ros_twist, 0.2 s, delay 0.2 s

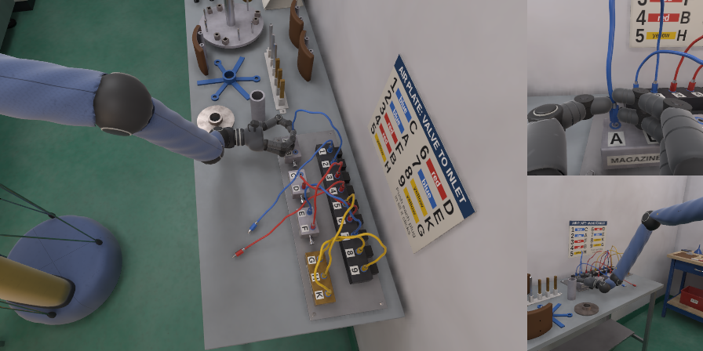R 433 -1127 82, 23 -97 -5, -97 -23 -8, 3, tips 0 -16 159, 15 5 160, -15 14 160. Base. Camera -246 -1127 1041, 46 8 -88, 14 -99 -1

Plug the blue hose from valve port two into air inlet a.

twist: {linear: {x: -0.001, y: 0.001, z: -0.020}, angular: {x: 0.00, y: 0.00, z: 0.00}}
gripper: {position: 0.000}
thumb: {thumb_x: 0.000, thumb_y: 0.042, thumb_z: -0.034}
index: {index_x: 0.000, index_y: -0.035, index_z: -0.025}
middle: {middle_x: 0.000, middle_y: -0.039, middle_z: -0.025}
cmd_vel: {linear: {x: 0.000, y: 0.000}, angular: {z: 0.00}}
